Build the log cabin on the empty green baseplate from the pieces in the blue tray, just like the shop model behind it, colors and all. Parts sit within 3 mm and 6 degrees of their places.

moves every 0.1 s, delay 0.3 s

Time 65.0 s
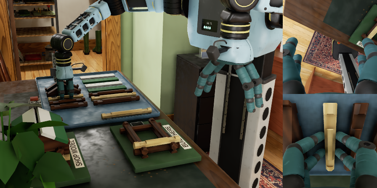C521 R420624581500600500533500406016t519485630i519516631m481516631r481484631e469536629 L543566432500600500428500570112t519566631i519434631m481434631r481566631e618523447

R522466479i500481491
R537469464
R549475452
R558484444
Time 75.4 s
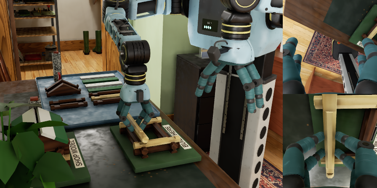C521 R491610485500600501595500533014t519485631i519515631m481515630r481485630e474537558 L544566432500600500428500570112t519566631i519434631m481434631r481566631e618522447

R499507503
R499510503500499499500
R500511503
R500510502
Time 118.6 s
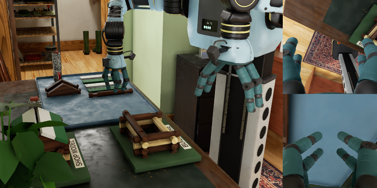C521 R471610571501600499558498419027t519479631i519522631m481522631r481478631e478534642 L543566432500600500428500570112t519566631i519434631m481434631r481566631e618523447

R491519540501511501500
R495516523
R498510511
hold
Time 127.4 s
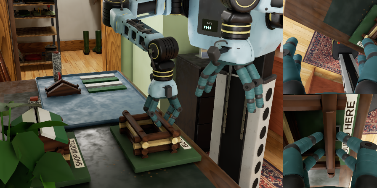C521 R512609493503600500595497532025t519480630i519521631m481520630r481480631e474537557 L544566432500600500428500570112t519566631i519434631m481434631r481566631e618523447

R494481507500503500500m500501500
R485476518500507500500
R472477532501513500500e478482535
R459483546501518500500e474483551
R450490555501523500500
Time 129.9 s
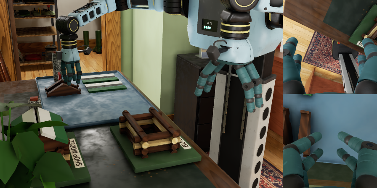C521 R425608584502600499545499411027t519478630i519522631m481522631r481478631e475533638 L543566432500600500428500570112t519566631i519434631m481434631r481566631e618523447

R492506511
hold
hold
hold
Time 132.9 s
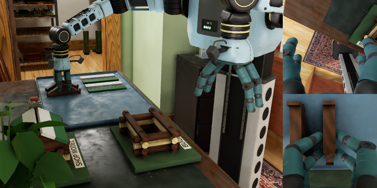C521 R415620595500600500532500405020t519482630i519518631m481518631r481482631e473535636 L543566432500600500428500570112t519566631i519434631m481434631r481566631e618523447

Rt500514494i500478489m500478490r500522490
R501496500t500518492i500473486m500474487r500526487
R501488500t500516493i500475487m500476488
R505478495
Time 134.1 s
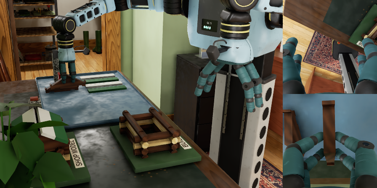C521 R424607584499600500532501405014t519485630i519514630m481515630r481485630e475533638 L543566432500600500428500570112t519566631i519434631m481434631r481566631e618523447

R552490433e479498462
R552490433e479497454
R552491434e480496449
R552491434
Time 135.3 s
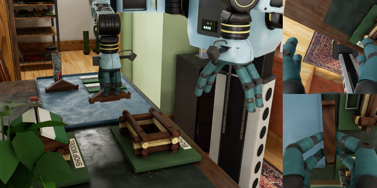C521 R472596519500600500533500406014t519485630i519514630m481515630r481485630e461534595 L543566432500600500428500570112t519566631i519434631m481434631r481566631e618523447

R552501434e535501428
R550502437e540500433
R547504442e543501441
R538506452e540501452
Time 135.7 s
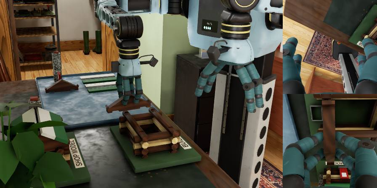C521 R488595498500600501533501406014t519485630i519514630m481515630r481485630e467534571 L544566432500600500428500570112t519566631i519434631m481434631r481566631e618523447

R528507465e532503466
R516506479
R508504490
hold
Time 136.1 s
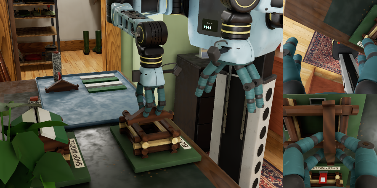C521 R504596478500600501533501406014t519485630i519514630m481515630r481485630e480535551 L544566432500600500428500570112t519566631i519434631m481434631r481566631e618522447

hold
hold
hold
hold
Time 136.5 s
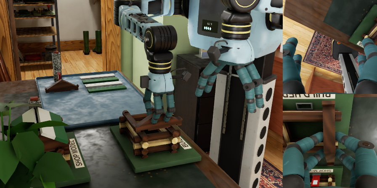C521 R508597473500600500533500406014t519485630i519514630m481515630r481485630e485536546 L544566432500600500428500570112t519566631i519434631m481434631r481566631e618523447

R499500502
R498500503
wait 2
R500501502
hold
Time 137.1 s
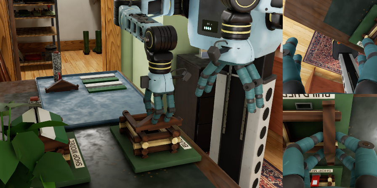C521 R508597473500600500533500406014t519485630i519514630m481515630r481485630e485536546 L544566432500600500428500570112t519566631i519434631m481434631r481566631e618523447

hold
R500503502500501501500
R501506501501503502500
R501510501
R501511501
R500510502
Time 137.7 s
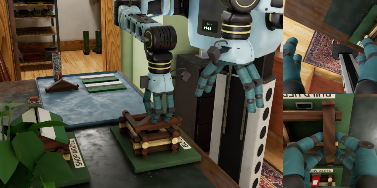C521 R508598473500600500533500406014t519485630i519514630m481515630r481485630e484536546 L544566432500600500428500570112t519566631i519434631m481434631r481566631e618523447

R500508502
hold
R500503501
hold
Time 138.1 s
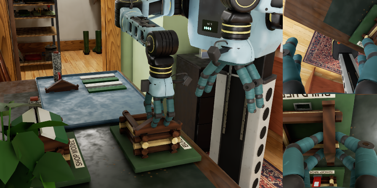C521 R508601473499600501531501405014t519485630i519514630m481515630r481485630e485537545 L544566432500600500428500570112t519566631i519434631m481434631r481566631e618523447

hold
Rt500511496i500482492m500482492r500519491
Rt500504499i500494498m500494498r500507498
Rt500499500i500501500m500501500r500499500
Rt500497500i500503500m500503500r500497500
Rt500497500i500503500m500503500r500497500
hold
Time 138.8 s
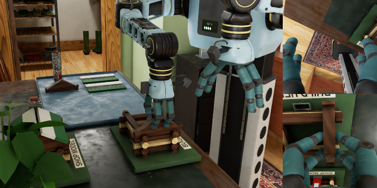C521 R508602473499600501531501405015t519484630i519515630m481516630r481485631e486538545 L544566432500600500428500570112t519566631i519434631m481434631r481566631e618523447

hold
Rt500499500i500503500m500502500r500497500
R500499502t500498500i500503500
R500492502t500498501m500502501
R499482502i500502501m500502501
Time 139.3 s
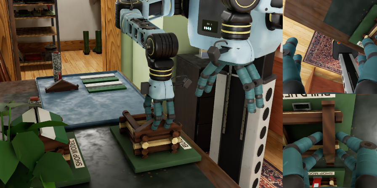C521 R508602473499600501531501405022t519481630i519518631m481519630r481481631e486538545 L544566432500600500428500570112t519566631i519434631m481434631r481566631e618523447

R495470503r500499500
R488463506
R474468520
R460480536e467487536
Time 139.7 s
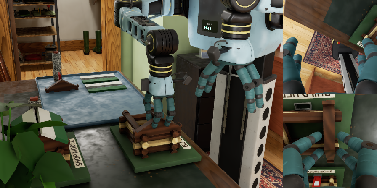C521 R508599473499600500531501405027t519478631i519521631m481521631r481479631e485537545 L544566432500600500428500570112t519566631i519434631m481434631r481566631e618523447

R450493552500499499500e458492551
R447503562e457496561
R447509568e461499568
R449512571e468501571
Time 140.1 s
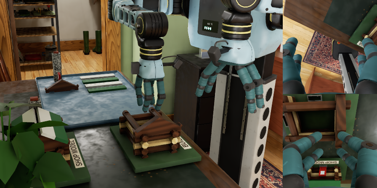C521 R499589479499600500531500405027t519478631i519522631m481522631r481478631e479532551 L544566431500600500428500570112t519566631i519434631m481434631r481566631e618523447

R450513572e475501572
R451514573
R452514573
R452514573
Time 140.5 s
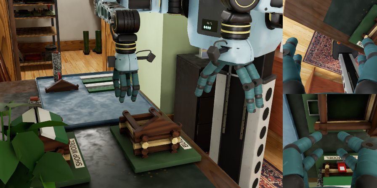C521 R482591500499600499532499405027t519478631i519522631m481522631r481478631e466532572 L544566432500600500428500570112t519566631i519434631m481434631r481566631e618523447

R453514573
R453515574501499500500
R454515574
R453514574
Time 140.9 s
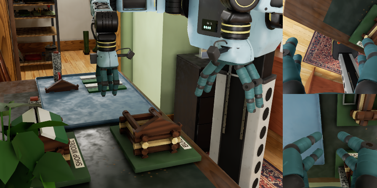C521 R466595523500600499532499405027t519478631i519522631m481522631r481478631e461533596 L544566432500600500428500570112t519566631i519434631m481434631r481566631e618523447

R454514574
R453514574
R454514573
R454514573
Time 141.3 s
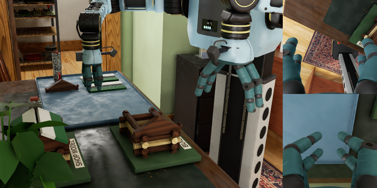C521 R451599546500600499533499405027t519478631i519522631m481522631r481478631e465534619 L543566432500600500428500570112t519566631i519434631m481434631r481566631e618523447

R454514573500500500500
R454513573
R454513573
R454513572
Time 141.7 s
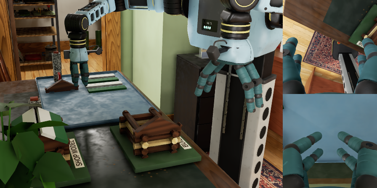C521 R436604569500600499533499405027t519478631i519522631m481522631r481478631e472534634 L543566432500600500428500570112t519566631i519434631m481434631r481566631e618523447

R457514568
R462513561
R471512546
R480510531
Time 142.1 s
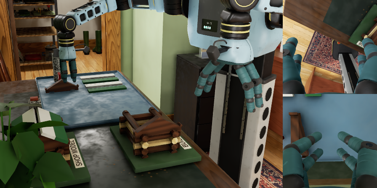C521 R421608593501600499533499406027t519478631i519522631m481522631r481478631e477533641 L543566432500600500428500570112t519566631i519434631m481434631r481566631e618523447

R489507517
hold
hold
hold
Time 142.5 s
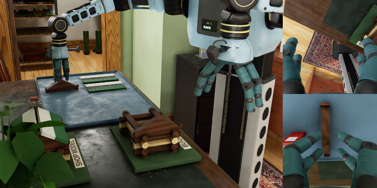C521 R411611607501600499533499405027t519478631i519522631m481522631r481478631e477534640 L543566432500600500428500570112t519566631i519434631m481434631r481566631e618523447

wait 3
R502500499
R502500498
hold
hold
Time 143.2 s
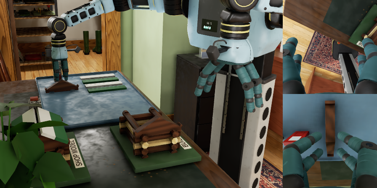C521 R410612609500600499533499405027t519478631i519522631m481522631r481478631e476534640 L543566432500600500428500570112t519566631i519434631m481434631r481566631e618523447

hold
R502505500
R502510501501499500500
R502516501
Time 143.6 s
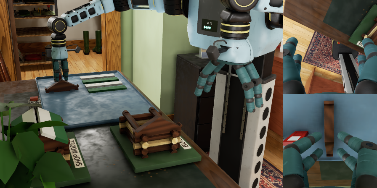C521 R411612608500600499533499405027t519478631i519522631m481522631r481478631e476534640 L543566432500600500428500570112t519566631i519434631m481434631r481566631e618523447

R501519500
R501519500
R501515500
R501510501
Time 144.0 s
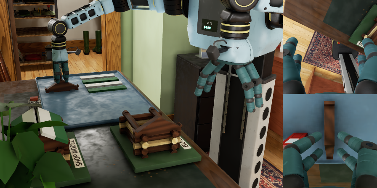C521 R411615608500600500533500406027t519478631i519522631m481522631r481478631e476534639 L543566432500600500428500570112t519566631i519434631m481434631r481566631e618523447

hold
hold
hold
hold
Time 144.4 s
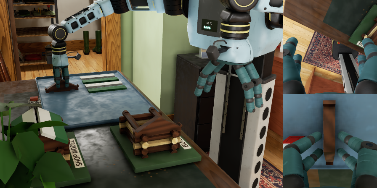C521 R411620608500600500533500406027t519478631i519522631m481522631r481478631e475535638 L543566432500600500428500570112t519566631i519434631m481434631r481566631e618523447

Rt500505500i500494500m500495500r500504500
hold
Rt500505500i500494500m500495500r500504500
Rt500504500i500496500m500495500r500504500
Rt500501500i500498499m500499500r500501500
Rt500506497i500489495m500491496r500509497
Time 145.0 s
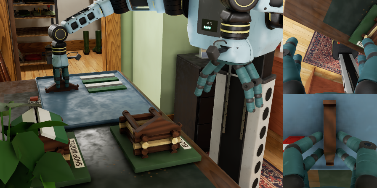C521 R411620608500600500533500406020t519482631i519518632m481519631r481481631e475536638 L543566432500600500428500570112t519566631i519434631m481434631r481566631e618523447

Rt500511495i500481491m500483492r500516493
Rt500512495i500481492m500482492r500518493
R501496500t500512495i500481491r500518492
R501487500t500513495i500479491m500481492r500519492
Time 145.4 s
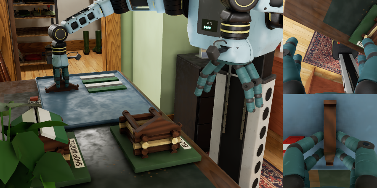C521 R411620608500600500533500406016t519484631i519516631m481516631r481483631e475535638 L543566432500600500428500570112t519566631i519434631m481434631r481566631e618523447

R506477494m500481491
R514468484t500514494i500478490m500480491r500520491
R527467469
R540471455
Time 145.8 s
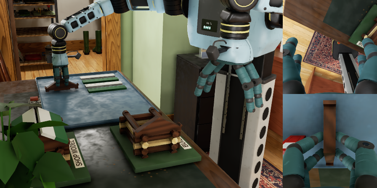C521 R411618608500600500533500406014t519485630i519515631m481514630r481484630e475535638 L543566432500600500428500570112t519566631i519434631m481434631r481566631e618523447

R549477443
R554482437
R557485434
R558487434
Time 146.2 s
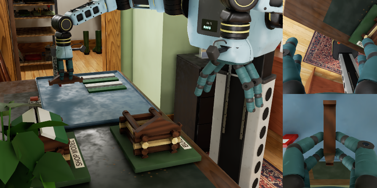C521 R419608598500600500533500406014t519485630i519515631m481514630r481484630e478533642 L543566432500600500428500570112t519566631i519434631m481434631r481566631e618523447

R559489434499501500500
R559490433
R559490433
R559491433e475507459
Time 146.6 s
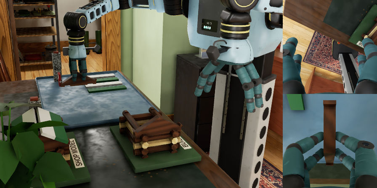C521 R436603577499600501533501406014t519485630i519515631m481514630r481484630e477533641 L543566432500600500428500570112t519566631i519434631m481434631r481566631e618523447

R558491433e474504451
R558491434e475503442
R558492434e478505436
R558493434e482506431
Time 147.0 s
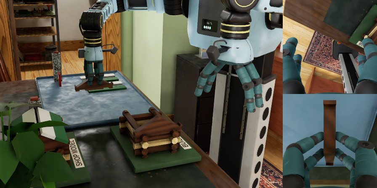C521 R455599556499600500532501405014t519485630i519515631m481514630r481484630e471535632 L543566432500600500428500570112t519566631i519434631m481434631r481566631e618523447

R558495433
R558496433
R556498435
R553501440
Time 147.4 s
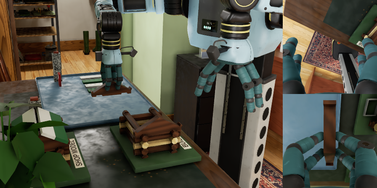C521 R473597534499600501532501405014t519485630i519515631m481514630r481484630e463537613 L543566432500600500428500570112t519566631i519434631m481434631r481566631e618523447

R544504450
R533506464e511502455
R520507477
R510505489
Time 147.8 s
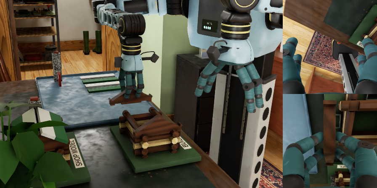C521 R490596513499600501532501405014t519485630i519515631m481514630r481484630e462540587 L544566432500600500428500570112t519566631i519434631m481434631r481566631e618523447

hold
hold
hold
hold
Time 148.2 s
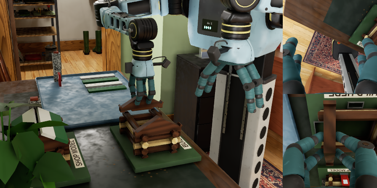C521 R496598506499600500532501405014t519485630i519515631m481514630r481484630e465541576 L544566432500600500428500570112t519566631i519434631m481434631r481566631e618523447

hold
hold
R500501502
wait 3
R500503502500499500500
R499506501
R499509501
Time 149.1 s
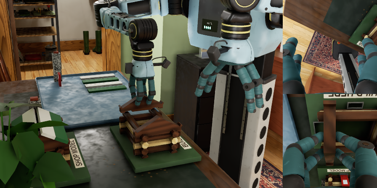C521 R496598506500600500533500405014t519485630i519515631m481514630r481484630e465541576 L544566432500600500428500570112t519566631i519434631m481434631r481566631e618523447

R500511501
R500510501
R500508501
R500505501
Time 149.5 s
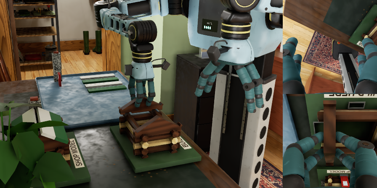C521 R496600506500600500533500406014t519485630i519515631m481514630r481484630e465542576 L544566432500600500428500570112t519566631i519434631m481434631r481566631e618523447

hold
hold
hold
Rt500510496i500483493m500485494r500516493
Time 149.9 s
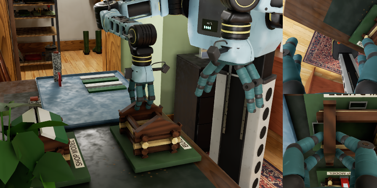C521 R496602506500600500533500406014t519485630i519515631m481514630r481484630e466543576 L544566432500600500428500570112t519566631i519434631m481434631r481566631e618523447

Rt500503499i500494498m500495498r500505498
Rt500499500i500501500m500501500r500499500
Rt500497500i500503500m500503500r500497500
Rt500495500i500505500m500505500r500495500
Rt500490500i500511500m500511500r500489500
Rr500492500
Ri500506500
Rm500503500
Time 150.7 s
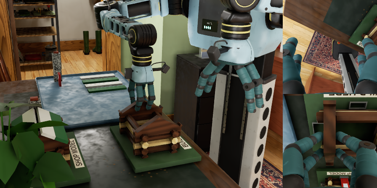C521 R496602506500600500533500406021t519481630i519518631m481518631r481481630e466543576 L544566432500600500428500570112t519566631i519434631m481434631r481566631e618523447

hold
R500500501
R501492501
R500481501
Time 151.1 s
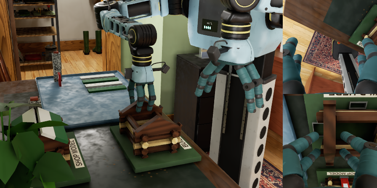C521 R496602506500600500533500406038t519473630i519527631m481527631r481473630e466543576 L544566432500600500428500570112t519566631i519434631m481434631r481566631e618523447

R497465502
R491454505
R478457517
R464468532e489482539
R453483549e489486556
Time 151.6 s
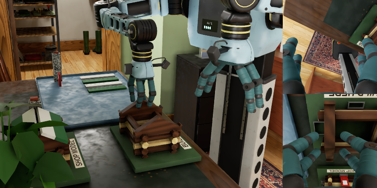C521 R496597506500600500533500406038t519473630i519527631m481527631r481473630e465541576 L544566432500600500428500570112t519566631i519434631m481434631r481566631e618523447

R447493560
R446500567501500501500
R446502570
R447503572
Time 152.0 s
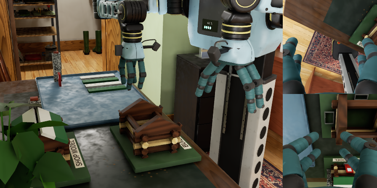C521 R486585513500600500533500406038t519473630i519527631m481527631r481473630e462535587 L544566432500600500428500570112t519566631i519434631m481434631r481566631e618523447

R448504573
R449504573
R450503574
R450503574
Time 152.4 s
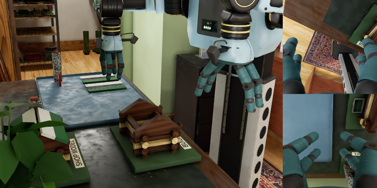C521 R469585535499600499534500406038t519473630i519527631m481527631r481473630e463534611 L543566432500600500428500570112t519566631i519434631m481434631r481566631e618523447

R450502574
R450502574500500501500
R450501574
R450501575
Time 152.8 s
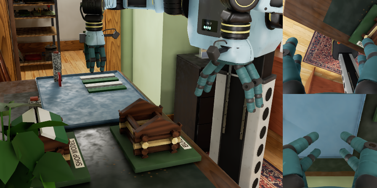C521 R452585558499600500534500406038t519473630i519527631m481527631r481473630e471533633 L543566432500600500428500570112t519566631i519434631m481434631r481566631e618523447

R451501575
R451501575501501502500e514499515
R451501575e509501509
R451501575e503503504
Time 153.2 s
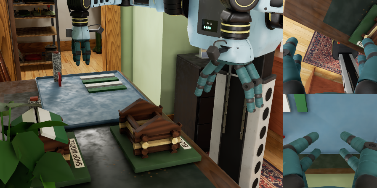C521 R436585581499600499534499406038t519473630i519527631m481527631r481473630e481530645 L543566432500600500428500570112t519566631i519434631m481434631r481566631e618523447

R451501575
R450501575
R451501573
R453502569
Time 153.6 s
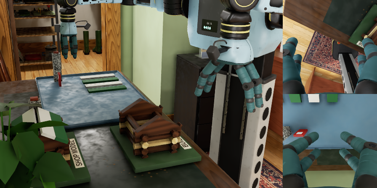C521 R420585605498600499533499406038t519473630i519527631m481527631r481473630e485530649 L543566432500600500428500570112t519566631i519434631m481434631r481566631e618523447

R457504561
R467506547
R478507532
R489506518
